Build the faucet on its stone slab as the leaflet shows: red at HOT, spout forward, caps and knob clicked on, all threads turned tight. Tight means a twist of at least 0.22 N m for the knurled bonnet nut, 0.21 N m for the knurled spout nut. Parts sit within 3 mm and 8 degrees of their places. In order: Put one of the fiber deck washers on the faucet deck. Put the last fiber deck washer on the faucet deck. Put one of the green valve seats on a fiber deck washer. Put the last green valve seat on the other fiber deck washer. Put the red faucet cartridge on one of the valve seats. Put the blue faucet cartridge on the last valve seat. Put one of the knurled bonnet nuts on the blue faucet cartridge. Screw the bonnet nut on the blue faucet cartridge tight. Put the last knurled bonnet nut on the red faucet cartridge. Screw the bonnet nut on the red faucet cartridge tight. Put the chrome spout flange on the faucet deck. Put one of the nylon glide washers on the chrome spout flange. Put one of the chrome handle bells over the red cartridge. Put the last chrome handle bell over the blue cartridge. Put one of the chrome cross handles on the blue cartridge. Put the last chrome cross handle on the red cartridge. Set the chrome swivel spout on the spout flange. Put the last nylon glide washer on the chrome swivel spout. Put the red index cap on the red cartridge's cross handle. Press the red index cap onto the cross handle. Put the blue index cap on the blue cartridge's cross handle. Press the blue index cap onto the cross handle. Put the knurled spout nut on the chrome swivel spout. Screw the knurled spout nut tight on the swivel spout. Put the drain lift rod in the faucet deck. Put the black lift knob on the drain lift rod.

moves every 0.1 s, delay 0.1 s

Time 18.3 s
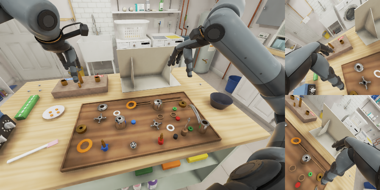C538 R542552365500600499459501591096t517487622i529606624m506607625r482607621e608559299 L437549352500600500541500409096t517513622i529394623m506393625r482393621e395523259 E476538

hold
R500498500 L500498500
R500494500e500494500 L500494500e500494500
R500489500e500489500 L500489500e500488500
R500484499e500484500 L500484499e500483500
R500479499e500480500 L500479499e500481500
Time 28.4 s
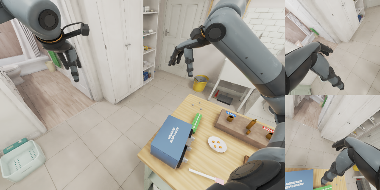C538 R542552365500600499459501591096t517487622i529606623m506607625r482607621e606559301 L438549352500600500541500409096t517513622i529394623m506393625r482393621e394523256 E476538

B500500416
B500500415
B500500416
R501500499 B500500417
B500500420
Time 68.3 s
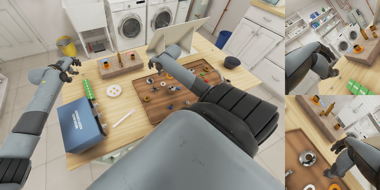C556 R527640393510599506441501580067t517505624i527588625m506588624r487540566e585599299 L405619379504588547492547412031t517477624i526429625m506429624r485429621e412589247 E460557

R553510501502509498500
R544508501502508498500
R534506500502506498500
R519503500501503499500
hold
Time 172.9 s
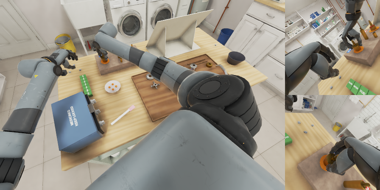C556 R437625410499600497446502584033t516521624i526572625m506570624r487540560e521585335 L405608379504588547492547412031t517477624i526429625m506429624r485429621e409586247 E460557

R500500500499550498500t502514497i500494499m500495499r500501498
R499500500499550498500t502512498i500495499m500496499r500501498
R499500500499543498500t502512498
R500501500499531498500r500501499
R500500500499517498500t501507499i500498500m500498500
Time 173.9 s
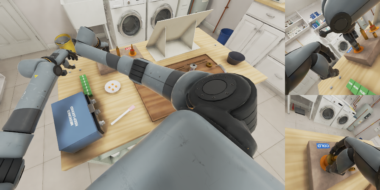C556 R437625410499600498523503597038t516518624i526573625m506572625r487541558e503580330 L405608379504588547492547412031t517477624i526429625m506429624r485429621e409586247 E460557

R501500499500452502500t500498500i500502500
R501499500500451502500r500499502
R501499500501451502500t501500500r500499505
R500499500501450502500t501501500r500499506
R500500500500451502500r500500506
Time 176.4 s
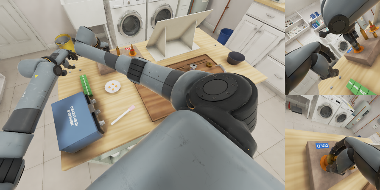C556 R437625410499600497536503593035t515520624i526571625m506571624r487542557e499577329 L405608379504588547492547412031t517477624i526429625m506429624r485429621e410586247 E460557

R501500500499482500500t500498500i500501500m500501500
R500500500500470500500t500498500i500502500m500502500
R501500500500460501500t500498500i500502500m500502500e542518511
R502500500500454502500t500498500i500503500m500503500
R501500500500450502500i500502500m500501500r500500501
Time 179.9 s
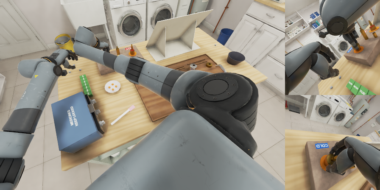C556 R437625410499600497535503594036t515519624i526572625m506571624r486542556e499577329 L405608379504588547492547412031t517477624i526429625m506429624r485429621e409586247 E460557

R501500500500462501500t500498500i500502500m500502500
R501499500500455502500t500497500m500503500e543515511
R501499499501452502500m500502500
R501499499501451502500t501499500i500501500m500501500r500499503
R501500500500451502500t501501500r500498506
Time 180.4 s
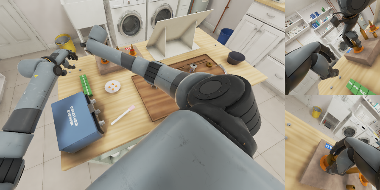C556 R437625410500600497456502590043t515516624i526575625m506575624r486542556e520585335 L405608379504588547492547412031t517477624i526429625m506429624r485429621e409586247 E460557

R501500501500451502500r500498507
R500499501500452502500t501502500r500499506
R499499500500454502500t501503499i500498500m500499500r500500505
R499499500500464502500t501506499i500495500m500495500
R499499500500476502500t500506500i499495500
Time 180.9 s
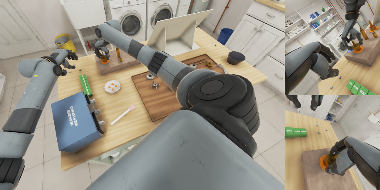C556 R437625410500600497403500524040t517518624i526574625m506575624r487540566e515573339 L405608379504588547492547412031t517477624i526429625m506429624r485429621e409586247 E460557

R500499499t500499500i499495500m500495500
R500499499500500500500t500503500i500498500m500499500
R501500500500511499500t501517496i499493498m500494498r500500498e516511503
R501500501499521499500t502529492i499488497m500489496r500500497
R501499500499530499500t503529492i499487497m500489496
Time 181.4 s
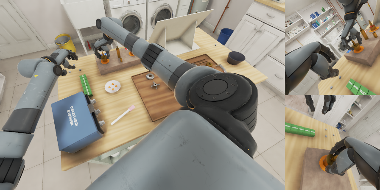C556 R437625410500600497402500521034t516520623i526571625m506570624r487540566e518574340 L405608379504588547492547412031t517477624i526429625m506429624r485429621e410586247 E460557

R500499500500537499500t503529491i499485496m500487495r500500497
R500499500500540499500t504530491i499483496m500486495r500500497
R500499500499541499500t505533490i499483495m500485495
R500500500499542499500t506532490r500500497
R501500500499541499500t507530491i499485496m500487496
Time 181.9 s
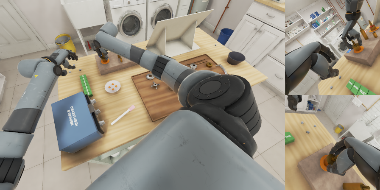C556 R437625410499600496438502579033t514521623i526570625m506570624r487540561e523583336 L405608379504588547492547412031t517477624i526429625m506429624r485429621e410586247 E460557

R501499500500534499500t508527493i499487497m500488496r500501497
R501500500500524499500t509524494i499489497m500489496
R501500500500514499500t510522495i499490498m500490497r500501498
Rt511520496i499490498m500491498r500501498
Rt511519496m500492498
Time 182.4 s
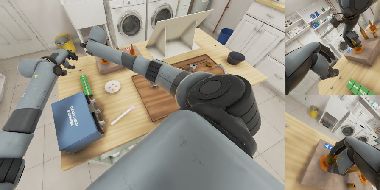C556 R437625410499600498479502598033t512521623i526571625m506570624r487542558e516584334 L405608379504588547492547412031t517477624i526429625m506429624r485429621e409586247 E460557

R499499499r500501499
Rt509520495
R497499499t508518496i499490498m500494498 L499500499
R497499499499498500500t503508499i500496499m500498499
R497499499499494500500t500499500i500501500m500501500
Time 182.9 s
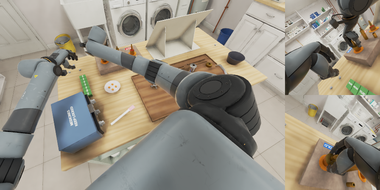C556 R437625410499600498479502598033t514521623i526571625m506569624r486543556e516584334 L405608379504588547492547412031t517477624i526429625m506429624r485429621e409586247 E460557

R497499499500493501500i500501500m500501500
R497499498500492501500t500498500i500502500m500502500
R498500498500493500500t501498500i500502500m500502500
R501500500500494500500t501497500i500504500m500503500 L500499500
R501500500500486500500m500503500
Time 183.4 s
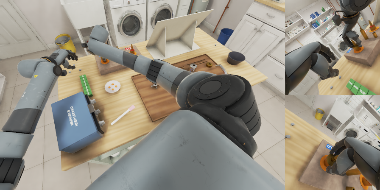C556 R437625410499600497466502594040t514517623i526574625m506573624r486543556e519584335 L405608379504588547492547412031t517477624i526429625m506429624r485429621e409586247 E460557

R501500500500476501500
R501500500500465501500t501501500r500498504 L501500500
R501499500500458502500i500499500r500497506
R501498501501464502500t502502500r500498507 L501500500
R500498501501475502500r500499506
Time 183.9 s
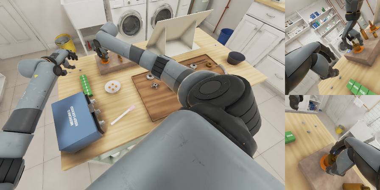C556 R437625410500600497418501558042t516517623i526576625m506575625r487540562e523580338 L405608379504588547492547412031t517477624i526429625m506429624r485429621e409586247 E460557

R499499500500487501500r500500505 L499500499
hold
hold
R500499499500500500500i500497500m500498500
Ri499494500m500495500
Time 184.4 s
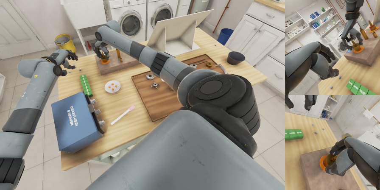C556 R437625410499600497412501548042t517517623i526576625m506575625r487540567e523579339 L405608379504588547492547412031t517477624i526429625m506429624r485429621e409586247 E460557

Ri499494500
Ri499494500m500495500
Rt500504500i500497499m500499500
Rt501517497i499491498m500494498r500500498
Rt503529493i499486496m500488496r500500497
R501500500t503533490i499484495m500486494
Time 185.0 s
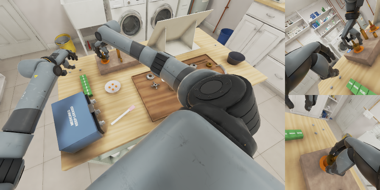C556 R437625410499600497412501548035t517519623i526570625m506571625r487540566e523579339 L405608379504588547492547412031t517477624i526429625m506429624r485429621e409586247 E460557

Rt503533490i498481495m500484494r500500497
R500500500500501500500r500500497
R501499500500504500500
R501499500500511499500r500500497
R501500501499518499500
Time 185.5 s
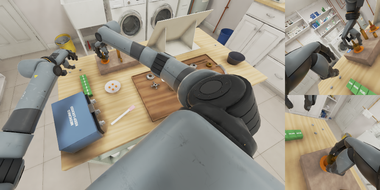C556 R437625410499600497414500552033t516520623i526569625m506570624r487540561e524580338 L405608379504588547492547412031t517477624i526429625m506429624r485429621e410586247 E460557

R501500501499526499500
R502500501499533499500t507533490i499483495r500501498
R502501502500536498500
R503501502500536498500t513532490m500483494r500501498e487502495 L501500501
R503500501499531499500t515533490r500501498 L502500501
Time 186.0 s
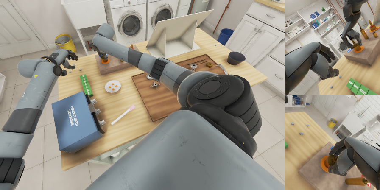C556 R437625410499600497453502588032t508521623i525568625m506571624r487541558e521584336 L405608379504588547492547412031t517477624i526429625m506429624r485429621e410586247 E460557

R503500500500524499500
R499500498500514499500t516533490i498481494m500487495r500501499 L500499499
Rm500490497r500501500
R494500497
R493500497i498479493m500494497 L497501499
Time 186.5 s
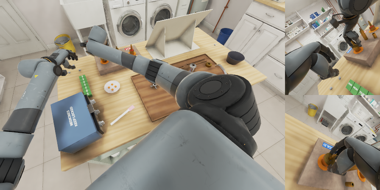C556 R438625411499600497480502598028t513522623i526570625m506563623r486542556e516583335 L405608379504588547491547412031t517477624i526429625m506429624r485429621e409586247 E460557

hold
Rt512527492i498482495m500495498 L498500499
R493499497500497501500t505512498i499492498m500498499
R492499496500494501500t500499500i500501500m500500501
R492500497500492501500t500499500i500501500m500501500
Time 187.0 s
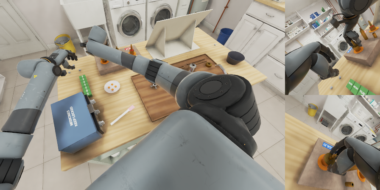C556 R438625411500600498478502598029t513522623i526571625m506564623r486543557e516584335 L404608379504588547491547412031t517477624i526429625m506429624r485429621e409586247 E460557

R493500497499491501500t500498500i500501500m500501500 L499501500
R494500496499492501500t501499500i500502500m500502500
R494499496500493501500t501497500i500504500m500506501 L499500500
R496499497500488501500t504497500i500505499m500508500r500499505
R498499498500480501500t505498500i500502499m500508500 L501499500
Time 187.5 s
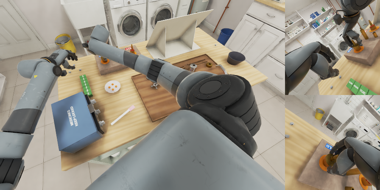C556 R437625410499600497464502593039t512517623i526575625m506571624r486543557e520584335 L405608379504588547492547412031t517477624i526429625m506429624r485429621e409586247 E460557

R501500499500473501500t504500500m500506500r500499505 L503499501
R503500501501468501500t502501500i500499500m500502500r500499505 L503500501500501500500
R502499501501471501500t500502500m500499500r500499505 L502500501
R501498501500478501500
R499498500500487501500
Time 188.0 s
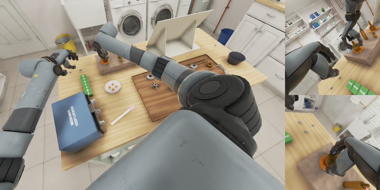C556 R437625410500600497425501566043t517517623i526576624m506577624r487541565e524581338 L406608379505588547491547412031t517477624i526429625m506429624r485429621e409586247 E460557

R499499499 L499500499
R499500498 L499500499
R499500499t500501500i500499500 L498500499
Rt500504500i500496500m500496500 L499500499
Ri500496500
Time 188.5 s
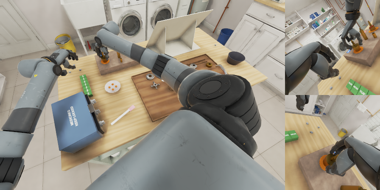C556 R437625410499600497420501560041t516518623i526576624m506576624r487541566e524581338 L405608379505588547491547412031t517477624i526429625m506429624r485429621e409586247 E460557

R500500499500499500500t500499500i500495500
Ri500501500m500496501
R500500500t501504500i500499500m500499500
Rt502517497i499492498m500494498r500500498
Rt502525495i499488498m500491497r500500497
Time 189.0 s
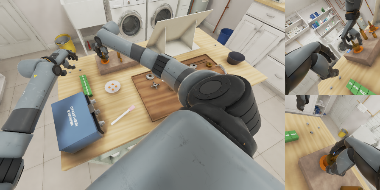C556 R437625410499600497419501559037t516519623i526573625m506572624r487541566e524580338 L405608379505588547491547412031t517477624i526429625m506429624r485429621e409586247 E460557

Rt502523495m500491497
R499500500500502500500t503524494i499487497m500489496r500500497
R499500500500505500500t503522495i499488498m500489497r500500497
R500500500499513499500t504524494i499488497
R500500500499523499500t505527492i499486496m500488496r500500497
